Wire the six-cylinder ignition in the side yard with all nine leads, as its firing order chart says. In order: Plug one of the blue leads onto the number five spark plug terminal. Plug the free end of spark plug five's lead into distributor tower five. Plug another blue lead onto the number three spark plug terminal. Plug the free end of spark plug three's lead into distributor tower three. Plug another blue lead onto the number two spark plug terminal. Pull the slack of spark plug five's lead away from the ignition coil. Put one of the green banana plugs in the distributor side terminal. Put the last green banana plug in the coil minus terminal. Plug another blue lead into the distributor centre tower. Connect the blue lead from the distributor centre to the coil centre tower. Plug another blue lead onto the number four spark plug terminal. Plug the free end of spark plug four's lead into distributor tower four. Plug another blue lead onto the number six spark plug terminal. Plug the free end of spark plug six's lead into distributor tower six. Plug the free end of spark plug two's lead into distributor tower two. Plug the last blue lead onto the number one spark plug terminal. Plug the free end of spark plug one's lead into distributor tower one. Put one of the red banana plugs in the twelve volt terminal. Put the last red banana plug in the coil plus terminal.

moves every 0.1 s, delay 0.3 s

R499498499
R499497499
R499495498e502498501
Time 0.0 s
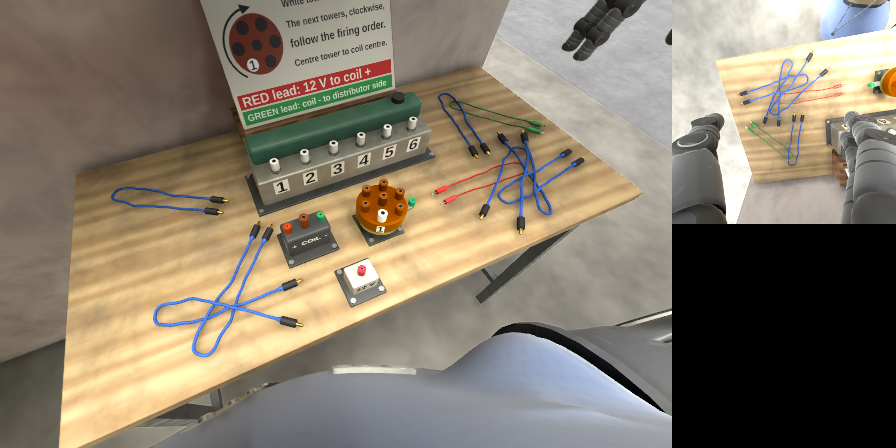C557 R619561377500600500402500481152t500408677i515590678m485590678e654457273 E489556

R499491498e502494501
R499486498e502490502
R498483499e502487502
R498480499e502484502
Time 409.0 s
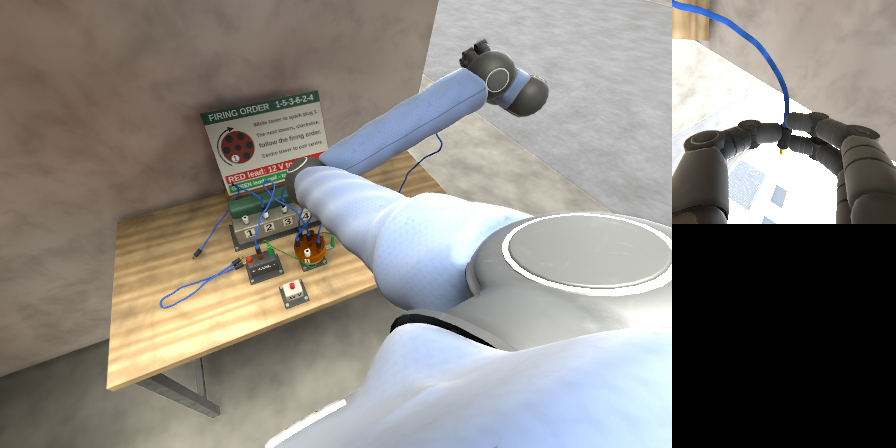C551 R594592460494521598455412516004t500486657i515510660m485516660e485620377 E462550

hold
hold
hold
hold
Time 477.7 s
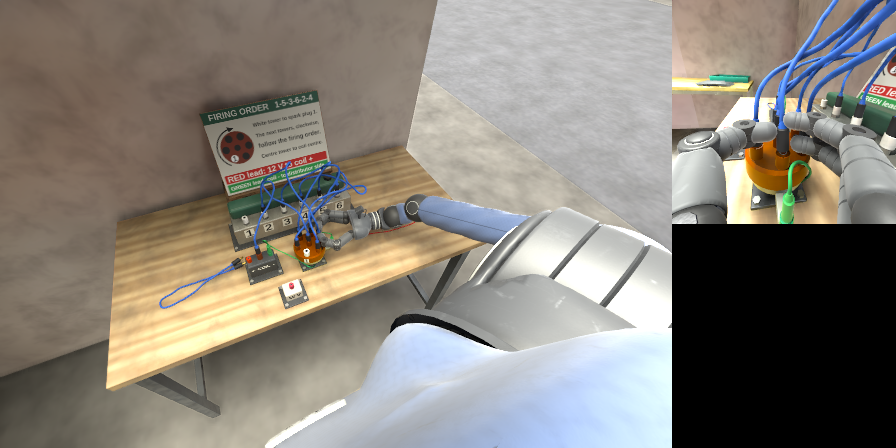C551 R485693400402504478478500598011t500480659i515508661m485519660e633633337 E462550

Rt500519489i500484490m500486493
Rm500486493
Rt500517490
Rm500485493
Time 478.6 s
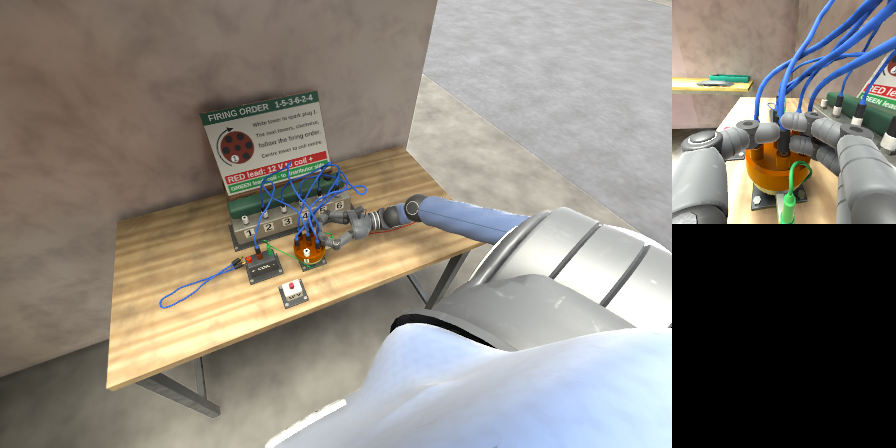C551 R484693401402504479478499598004t500484658i515505660m485516659e633633338 E462550

R502510499
R502511499
R500511499
Rm500484492
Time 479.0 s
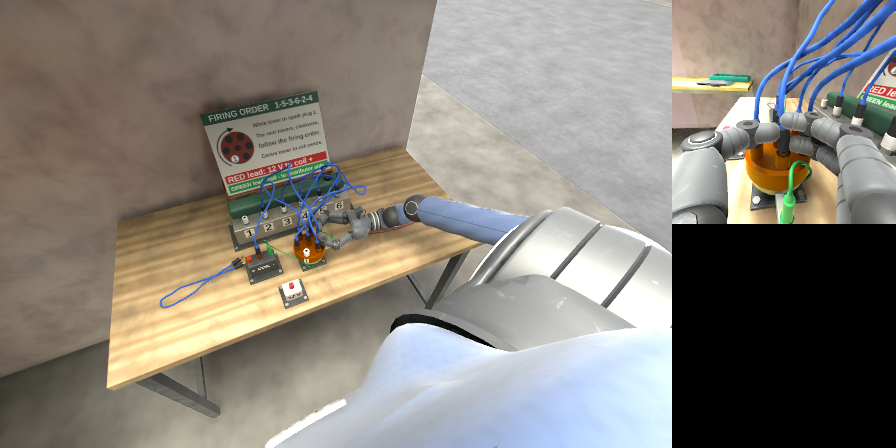C550 R484693401402504478478499598004t500484658i515505660m485516659e632633339 E462550

hold
hold
R500504498m500485492
R500500498e501497501
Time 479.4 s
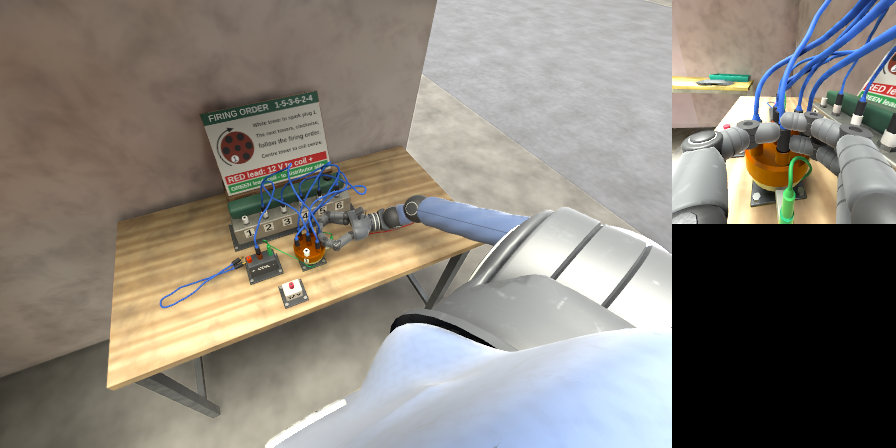C550 R484694402402504479478499598003t500485657i515505660m485516660e632634339 E462550

R500498498i500485491
R500498498
R500497498
hold
hold
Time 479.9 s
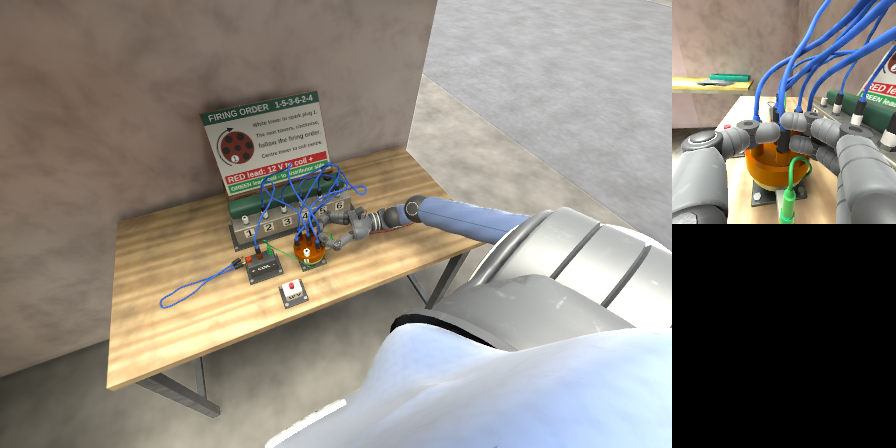C551 R485694401402504478478500598004t500485658i515505660m485516660e633633338 E462550

hold
hold
R499497498m500484492
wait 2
R500498498t500516491i500488492m500486493
R500499497t500506495i500499496m500494496
Rt500495500i500513500m500503499
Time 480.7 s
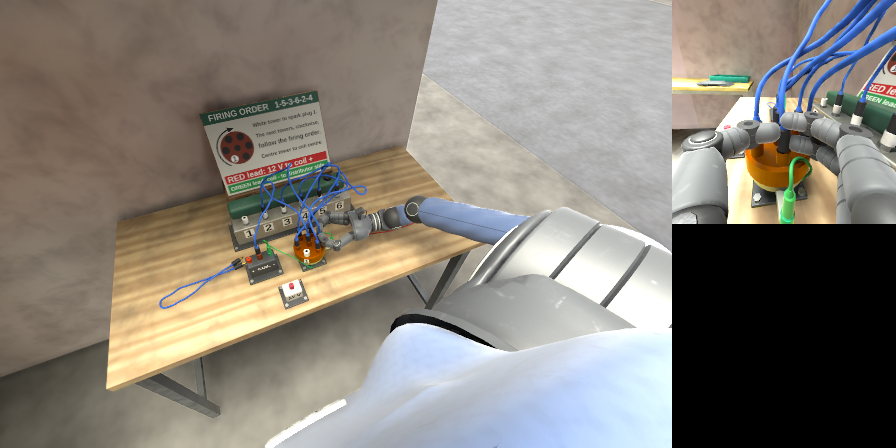C551 R485694400402503479478500598004t500485658i515505660m485516660e633633337 E462550

Rt500491501i500516500m500506500
R502497498t500491501i500515500m500506500
R504494499t500493501i500511500m500505500
R507492500t500498500i500504500m500502500
R512491501i500500501
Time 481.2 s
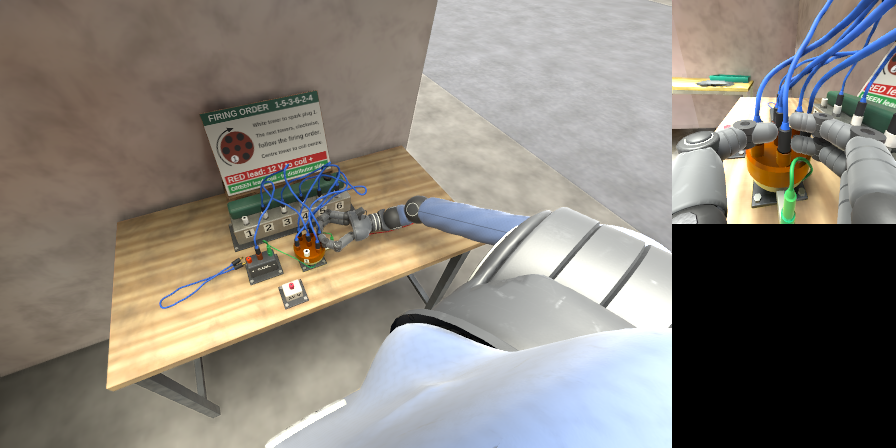C551 R486693400402504479478500598023t500477658i515521660m485522660e633632337 E462550

R520491502m500499500
R528491500
R530491495500502498500i500499500e523476493
R528492489500504497500e526474488
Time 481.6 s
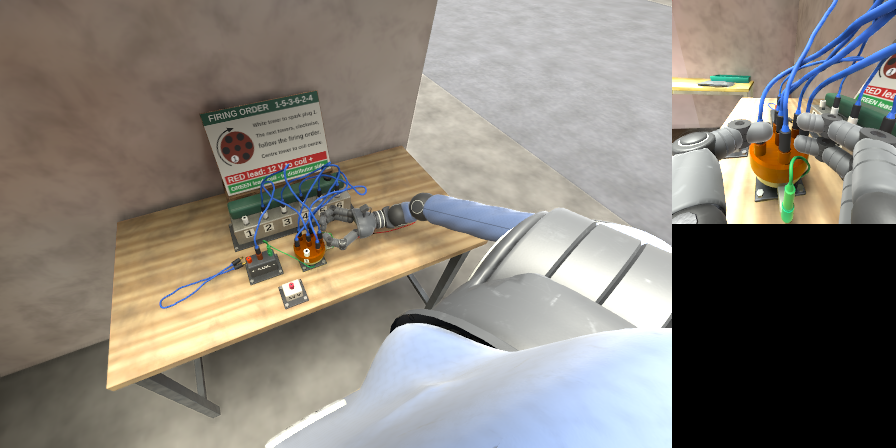C551 R491691401402504479479500598026t500475658i515524660m485523660e637628337 E462550

R526492486500504497500
R523492486500504497500
R521492487500504497500
R520492487501504497500e519489477
